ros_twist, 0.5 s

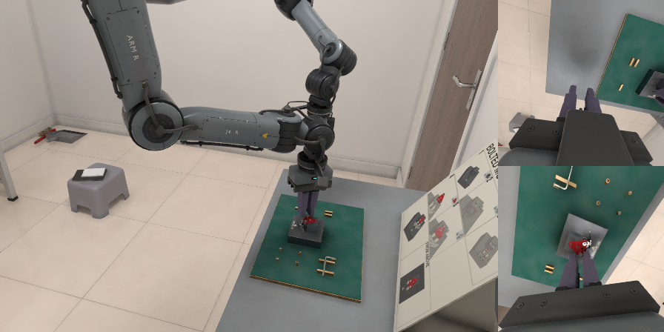R 364 -10 71, 0 -1 -100, -87 -49 0, 12. L 362 202 122, 0 0 -100, 0 -100 0, 20. Base. Camera 380 -804 629, -18 85 -49, 97 22 3

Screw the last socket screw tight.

right_twist: {linear: {x: -0.009, y: -0.006, z: 0.000}, angular: {x: 0.00, y: 0.01, z: 0.92}}
right_gripper: {position: 0.000}
left_twist: {linear: {x: 0.000, y: 0.000, z: 0.000}, angular: {x: 0.00, y: 0.00, z: 0.00}}
left_gripper: {position: 0.020}
cmd_vel: {linear: {x: 0.000, y: 0.000}, angular: {z: 0.000}}
